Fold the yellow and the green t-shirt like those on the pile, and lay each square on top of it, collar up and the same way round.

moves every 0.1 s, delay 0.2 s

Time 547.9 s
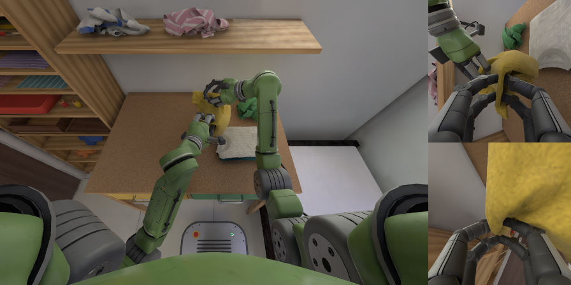C557 R493613384427551545481548414001t519490645i518508644m482505643r482495642e544625292 L493616349525540588500591459000t519508644i518492644m482490645r482507643e446639243 E500557

hold
hold
hold
hold
hold
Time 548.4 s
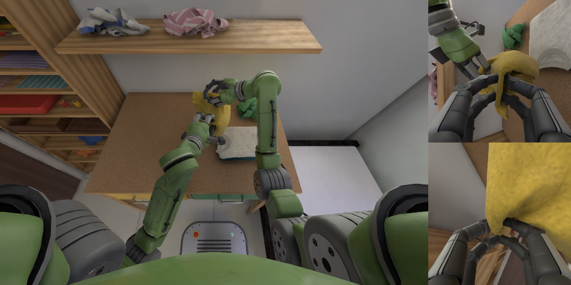C557 R493613384427551545481548414001t519490645i518508644m482505643r482495642e544625292 L493616349525540588500591459000t519508644i518492644m482490645r482507643e446639243 E500557

hold
hold
hold
hold
hold
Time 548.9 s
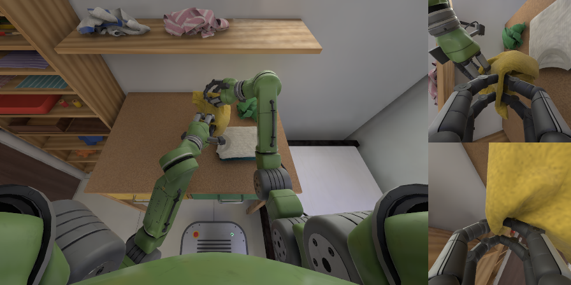C557 R493613384427551545481548414001t519490645i518508644m482505643r482495642e544625292 L493616349525540588500591459000t519508644i518492644m482490645r482507643e446639243 E500557

hold
hold
hold
hold
hold
hold
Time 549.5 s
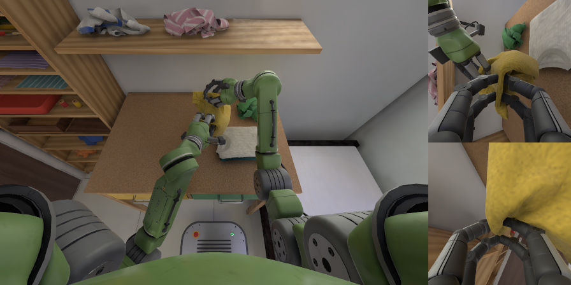C557 R493613384427551545481548414001t519490645i518508644m482505643r482495642e544625292 L493616349525540588500591459000t519508644i518492644m482490645r482507643e446639243 E500557

hold
R510499498 L510499499499500500500
R521499498 L521499499497501500500
R527500499 L526499499496501499500
R526500499 L526499499496501499500
R525501498 L525500499496501499500
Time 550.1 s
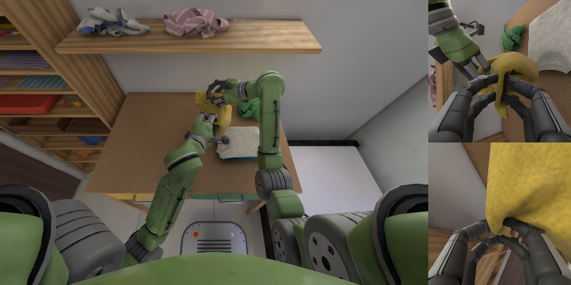C557 R499613383427551545481548414001t519490645i518508644m482505643r482495642e548625292 L499616349525542587500590456000t519508644i518492644m482490645r482507643e449638248 E500557

R524501498 L524500498496501500500
R523501498 L523501498496501500500
R523501499 L523500499496501499500
R523502499 L523501499496501499500
R523502499 L523501499496501499500
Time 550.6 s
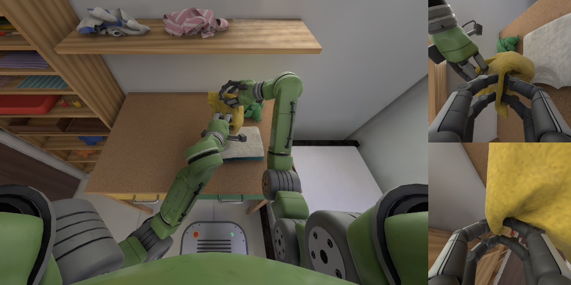C557 R511614383427551545481548414001t519490645i518508644m482505643r482495642e552625291 L511617349527548583500586450000t519508644i518492644m482490645r482507643e456636255 E500557

R523502499 L523501499496502499500
R522501499 L522501499496502499500
R521502498500499500500 L522502499496501499500
R522502499499499500500 L522502499496501499500
R523504499498499500500 L523503499496501500500
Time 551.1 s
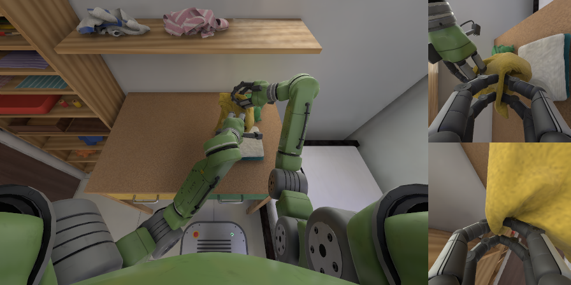C557 R525615383427551545481548414001t519490645i518508644m482505643r482495642e557625291 L525618349529555579501582443000t519508644i518492644m482490645r482507643e463633261 E500557

R524505500497499501500 L524505499495500500500
R525507500497499501500 L525507499495500500500
R527508500497499500500 L525508499495500500500
R526510499496499500500 L525510499495501500500
R524511499496498500500 L524511499495501499500t500479488r500472483
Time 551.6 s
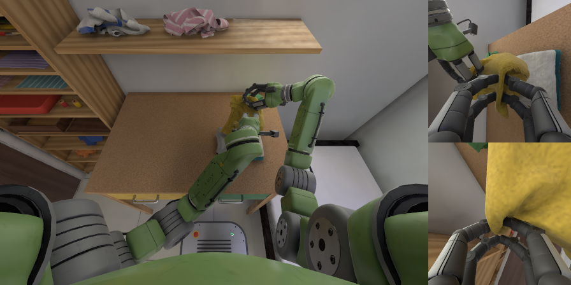C557 R538619383425552541482543412001t519490645i518508644m482505643r482495642e563623293 L538622349529561573500577436000t519509645i518492644m482490645r482507643e471630266 E500557

R521513500496498500500 L521513499495500499500
R518513500497499500500 L518513499496500500500
R514514500497499501500 L514514500496500500500
R510515499496499500500 L509514499495500499500
R503516499495500499500 L504516499495500500500
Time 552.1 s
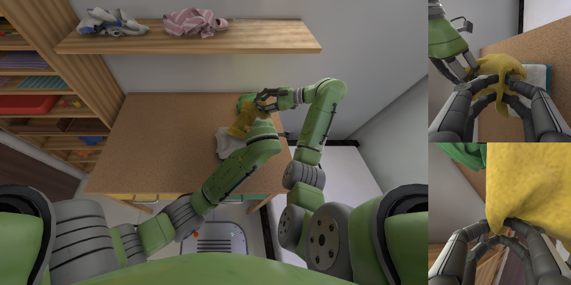C557 R549626383423554535484537408001t519490645i518508644m482505643r482495642e568621295 L549629349529568568500571429000t519509645i518492644m482490644r482507643e478627269 E500557

R498517500494501498500 L498517499495500501500
R494519500494501497500 L495520499496499501500
R492521500494501496500 L492521499496499501500
R490523500493501497500 L491523499496499501500
R489522500493501497500 L490522499496499501500
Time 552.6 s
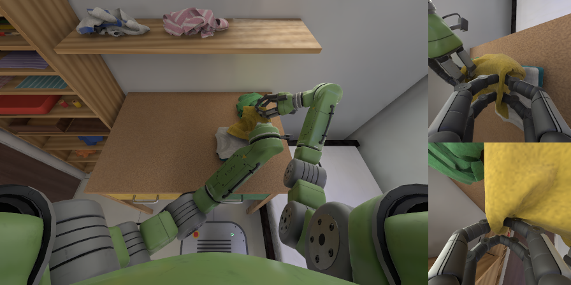C557 R549637384426560530484528405001t519490645i518508644m482505643r482495642e567621296 L549639349527573562500565424000t519509645i518493644m482490644r482507643e477628269 E500557

R488520501493502496500 L489520500496498502500
R487518501494502496500 L488518500496498502500
R484516500494502496500 L486517499496498503500
R483515500494503495500 L484515499496498503500
R481514500494503495500 L482513499496498503500
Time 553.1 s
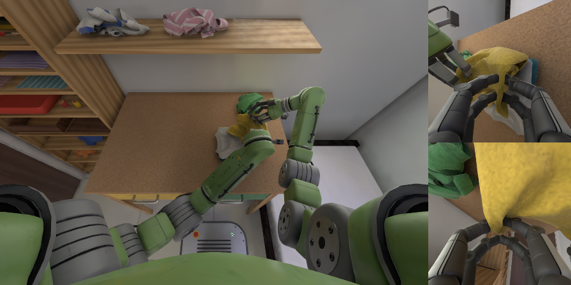C557 R544647384429566524483518403001t519491645i518508644m482505643r482495642e563623298 L544649349523578558500559419000t519509645i518493643m482490644r482507643e474630268 E500557

R481513500494502496500 L482512499496498503500
R487508499496501497500 L488508499
hold
hold
hold
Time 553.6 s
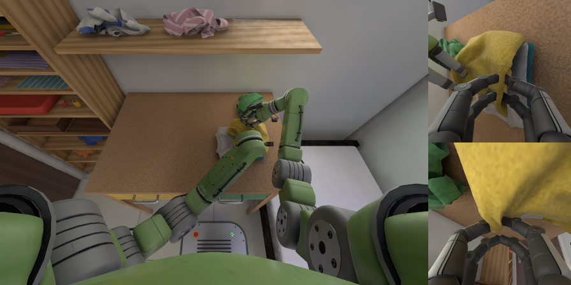C557 R536654385435573520481509402001t519491645i518508644m482505643r482495642e560624298 L537656349518582554500555416000t519509645i518493643m482490644r482507643e471631268 E500557

hold
hold
hold
R490505500497501499500 L491505500499499501500
R482510501495502497500 L483510500497498502500e494505500
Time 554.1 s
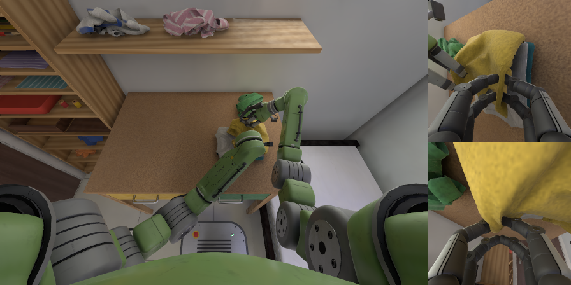C557 R536654385435573520481510402001t519491645i518508644m482505643r482495642e560624298 L537656349518582554500555416000t519509645i518493643m482490644r482507643e471631268 E500557

R478512501493503496500 L479512499497498503500e493505499
R478511501492503495500 L480512499497498503500e493504498
R478511500492502496500 L480511499497498503500e492503498
R478512500492502496500 L480512499498498503500e493503497
R478510501492502496500 L480511500498498503500e493503496
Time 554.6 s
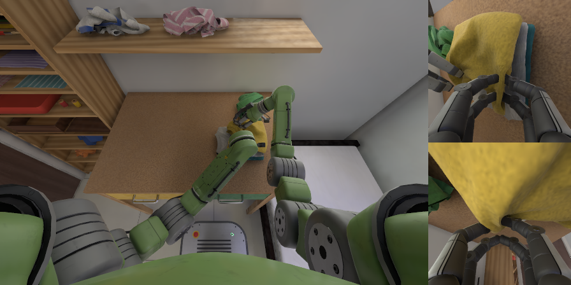C557 R526659385441579513477499403001t519491645i518508644m482505643r482495642e554622301 L528661349512586550500550414000t519509645i518493643m482491644r482507644e468633267 E500557

R479509500493502496500 L480509500498498503500e494502497
R486507499496502498500 L487506499e496502498
L495501499e499500499
R499500499500500500500 L499499499e501500500
Le501500501
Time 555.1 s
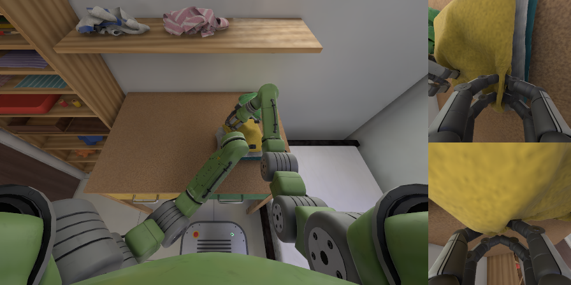C557 R519663386445583507473490404001t519491645i518508644m482505643r482495642e550620305 L520665349508587548501548412000t519509645i518493643m482491644r482507644e465634265 E500557

hold
hold
hold
L498499499
hold
hold
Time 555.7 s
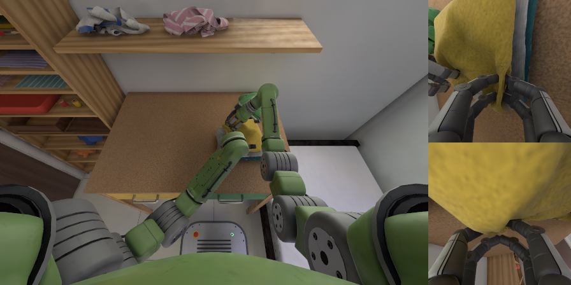C557 R519663386445583507474490404001t519491645i518508644m482505643r482495642e550620305 L520665349508587548501548412000t519509645i518493643m482491644r482507644e465634265 E500557

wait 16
R497500497 L497500497
R495500496 L495500496
R494500495 L495499495
R494499495 L495499494
R494499494 L495499494
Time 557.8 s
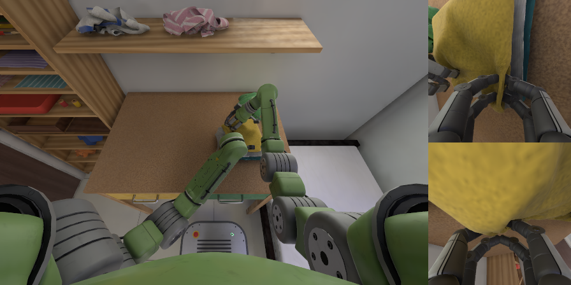C557 R518663385445583507474490404001t519491645i518508644m482505643r482495642e550621304 L519665348508587548501548412000t519509645i518493643m482491644r482507644e464634264 E500557

R494499495 L495500494i500528483m500530482r500472483
R496499499t500516492i500478488m500481490r500519490 L497499495499500500500t500485492i500521489m500523488r500479489
R499499502t500503498i500495498m500498499r500502499 L499498495498500500500t500497498i500505498m500507497r500495498
R501499504t500492501i500509502m500512503r500488503 L500498495497500500500t500509502i500490503m500492502r500510503
R501499505t500493502i500508503m500511504r500490504 L499499495t500507502m500493502r500509503
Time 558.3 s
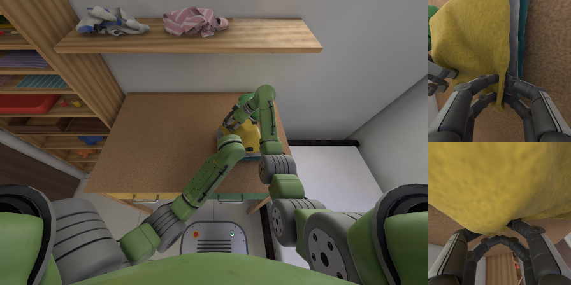C557 R516663384445583507474490404002t519490645i518508644m482505643r482494643e549621303 L517665346508588547501547412001t519509645i518493644m482490645r482508644e462634263 E500557

R501499505t500487502i500515502m500514503r500486503 L499499495498500500500t500513502i500484503m500486502r500516503
R501499504i500516501m500511501r500489501 L500498494498500500500i500488501m500489501r500512501
R500499502i500514500r500492500 L500498496498500500500i500493500m500493500r500507500
R500499502t500499500i500508501m500503500r500497500 L500499496t500501500i500499500m500499500r500501500
R500498512500500499500t500499500i500506500m500503500r500497500 L500501487496500501500t500501500i500499500m500499500r500501500
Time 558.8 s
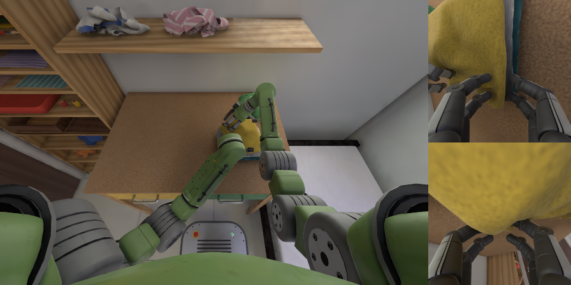C557 R516663387445583506474490404034t519476647i518526646m482522647r482478646e549620306 L517664343508590544500544410032t519523647i518476647m482476647r482524647e463633263 E500557

R501496522500500498500t500498500 L500502477493499502500t500502500m500498500r500502500
R501494520502500498500i500502500 L498499478493499502500i500498500
R501493510506500499500t500498500m500502500r500498500 L496496483495500501500m500498500
R502490502509500501500i500499500 L495490488499500499500t500501500
R502485499512500502500t500499500i500498500m500502500r500498500 L493484491t500502500i500498500m500498500r500502500
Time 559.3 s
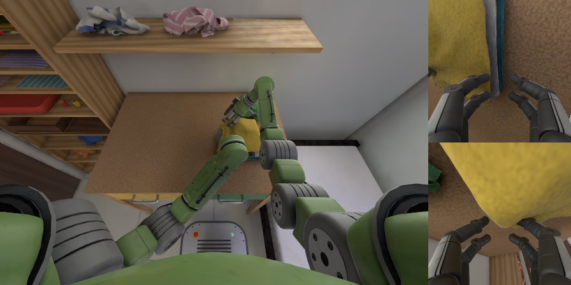C557 R517661394446584508474493404042t519474647i518532647m482525647r482475646e549615311 L517664334506593536500536407035t519525647i518475647m482474647r482526647e462632260 E500557

R503482498513500502500t500499500i500496500 L490479493501501499500m500499500
R504481497513500502500t500498500m500502500r500498500 L489476496502501498500i500498500m500498500
R504482498512500503500t500499500 L487477497502501498500
R504483498511500503500t500499500e502505493 L487480497t500501500i500499500r500501500e495499497
R506485497508500502500m500501500r500499500e503504489 L486484496501500499500i500499500e495499497
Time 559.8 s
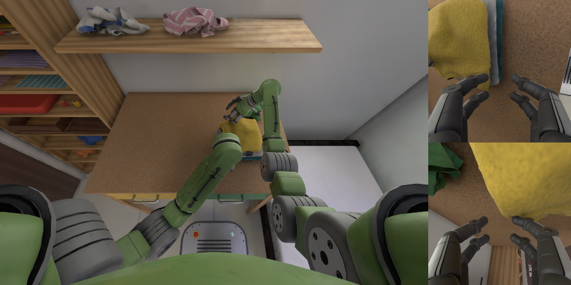C557 R519652395443578527474514404040t519472647i518529647m482528647r482472647e551622303 L512654332509592538500538408039t519527647i518472647m482472647r482527647e458630258 E500557

R507486496505501500500t500499500i500501500m500501500r500499500e503502492 L486486496502500499500t500502500i500499500m500499500r500502500e494499495
R509487496t500499500e503501496 L484488495502500500500i500499500e493499494
R511486496502501500500t500498500m500501500r500499500 L482488496i500498500m500498500
R514487495502502500500t500499500i500501500m500501500r500499500 L480489497502500501500m500499500
R517488494t500499500i500501500m500502500r500498500 L480490497t500501500m500498500r500501500
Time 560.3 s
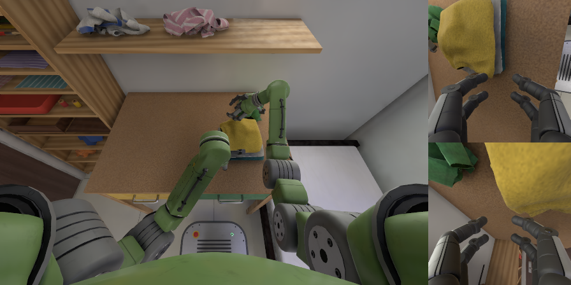C557 R523645394443575534472522406042t519471647i518529647m482529647r482471647e553623299 L504647330510591541500541409043t519529647i518471647m482471647r482529647e455630255 E500557

R519487493501502499500t500499500i500501500 L478490497502500500500m500499500
R522488492501502499500i500502500 L476490498502499500500t500501500i500499500m500499500r500502500
R523488492502501500500t500499500i500501500m500501500r500499500 L474491498
R525488492502501500500t500499500i500502500m500501500r500499500 L473491498502500501500t500501500i500498500m500499500
R528489492501502499500t500499500i500501500m500501500r500499500 L472492499
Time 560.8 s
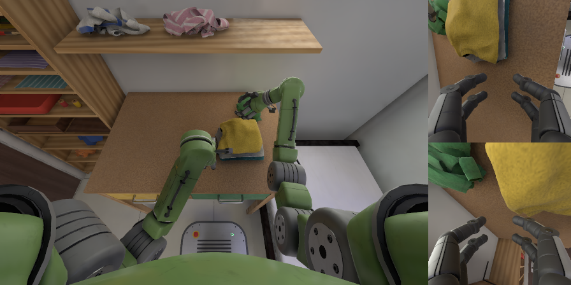C557 R534639391445574539469525408045t519469647i518531647m482531647r482469647e557623297 L492642330510590543501544410045t519530647i518470647m482470647r482531647e450629250 E500557

R530489491501502499500t500499500i500501500m500502500r500498500 L470493500502500500500t500502500m500498500r500501500
R531489490502501499500t500499500i500501500m500501500r500499500 L469494500
R532490490502501500500t500498500m500502500r500498500e507498498 L468495500502499501500i500499500r500502500e499504492
R534491489501502500500i500501500m500501500r500499500 L466496501502499501500
R533492490501502499500t500499500 L467497501m500499500
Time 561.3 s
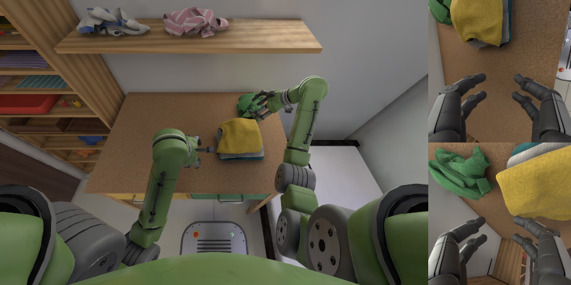C557 R550633386447573543467529410048t519468647i518532647m482532647r482468647e563622294 L476638330510588546500547412049t519532647i518468647m482468647r482532647e447629244 E500557

R522495493 L479498500501500500500
hold
R500499499
hold
hold
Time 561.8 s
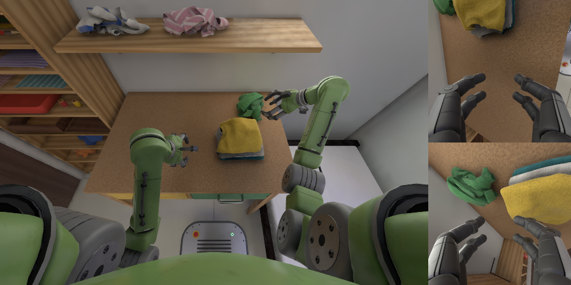C557 R560631384448573544466530411049t519467647i518532647m482533647r482467647e566621293 L467637331510587548500548412049t519532647i518468647m482467647r482533647e448630241 E500557

hold
L501502506499502495500
L503505514497504490500
L503506518496505487500
L503506517497505487500
L503506516497505487500
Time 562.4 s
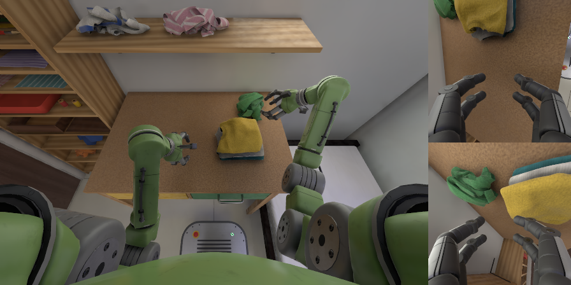C557 R560631384448573544466530411049t519467647i518532647m482533647r482467647e566621293 L468638335520587544501545411049t519532647i518468647m482467647r482533647e449629246 E500557

L503505516497505487500
L503505516497505487500
L503506517497505487500
L503507517497505487500
L503507517497504487500m500501500r500499500
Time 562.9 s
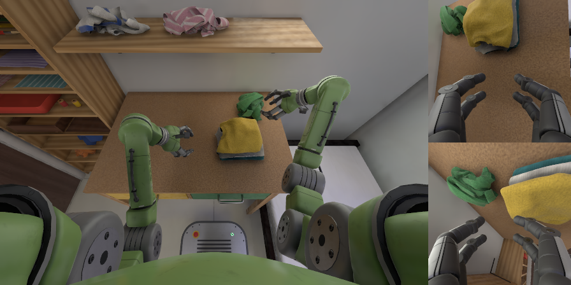C557 R560631384448573544466530411049t519467647i518532647m482533647r482467647e566621293 L471642343544582536503539408049t519532647i518468647m482467647r482533647e449628256 E500557

L504506517497504488500
L504506516498505488500
L503506516497505487500
L503506517497505487500
L503506517497504487500
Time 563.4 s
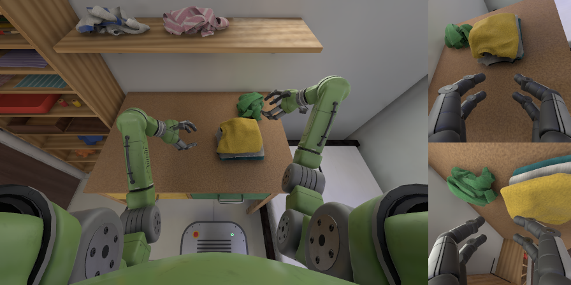C557 R560631384448573544466530411049t519467647i518532647m482533647r482467647e566621293 L474645352565572526502532405049t519532647i518468647m482468647r482532647e446628267 E500557

L504507517497504487500
L504507517497504488500
L504506515498504489500
L502503509499503493500
L500501502500501497500
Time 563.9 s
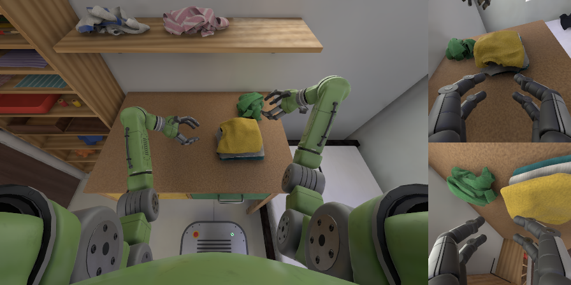C557 R560631383448573544466530411049t519467647i518532647m482533647r482467647e566621292 L477648362581556515501525403049t519532647i518468647m482468647r482532647e442627279 E500557

L500499499
hold
hold
hold
L500500499
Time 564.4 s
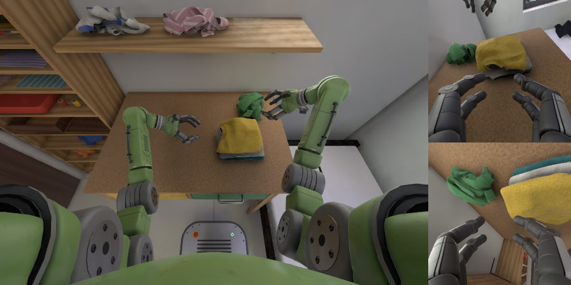C557 R560631383448573544466530411049t519467647i518532647m482533647r482467647e566621292 L477649364584552514500525403049t519532647i518468647m482468647r482532647e442626280 E500557

hold
hold
hold
L499499495505504502500
L498499492510509505500
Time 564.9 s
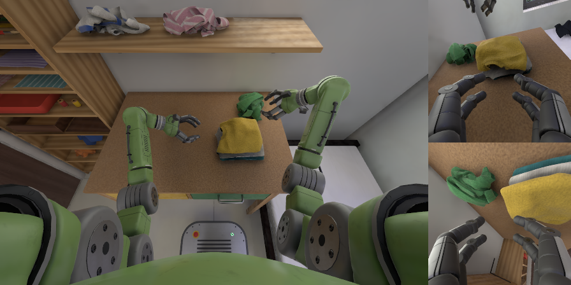C557 R560631383448573544466530411049t519467647i518532647m482533647r482467647e566621292 L477649363584552514500525403049t519532647i518468647m482468647r482532647e442627280 E500557

L498499490512511506500
L499499490512511506500
L499500490512511506500
L498499491512511506500
L498499491512511506500
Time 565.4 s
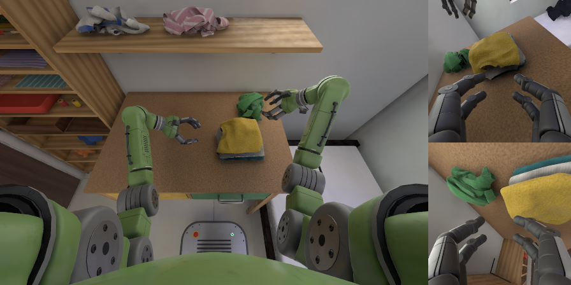C557 R560631383448573544466530411049t519467647i518532647m482533647r482467647e566621292 L476649359581558510480543412049t519532647i518468647m482468647r482532647e442627278 E500557

L499499491512511506500
L499500490512511506500
L499499491513511506500t500499500i500501500
L500499491513511506500
L501500491512511506500
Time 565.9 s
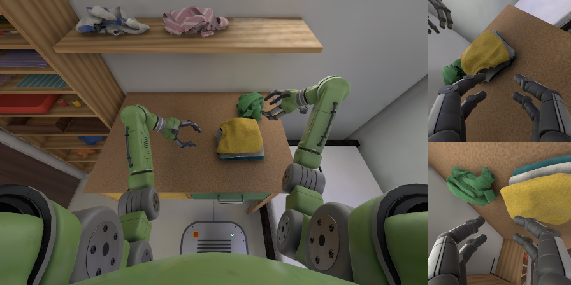C557 R560631383448573544466530411049t519467647i518532647m482533647r482467647e566621292 L476649355576565509459558430049t519532647i518468647m482468647r482532647e444628276 E500557

L501500491512511506500
L500500491512511505500
L500500492512511505500
L501499492512510506500
L502500492512510506500
